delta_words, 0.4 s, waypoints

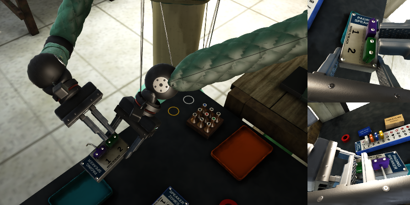R -116 549 362, 69 49 -53, -68 17 -72, 13. L -95 613 369, -56 72 -41, -73 -20 65, 65. Camera 1581, 0 77 64, 100 0 0

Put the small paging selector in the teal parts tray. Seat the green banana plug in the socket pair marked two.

R left 15 up 33 away 7 tipaway 0 L left 2 down 1 near 1 tipnear 1 close 10
